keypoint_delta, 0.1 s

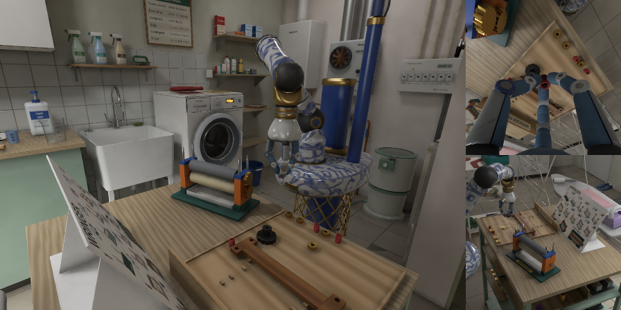R 140 254 655, 0 100 0, 83 0 -56, 10, tips 0 -11 146, 13 7 148, -11 7 148. Base. Camera 444, 0 30 95, 100 -1 0

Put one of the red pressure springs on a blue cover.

R451476532506500496489501508t500507496i492494496m507495496 B500500500
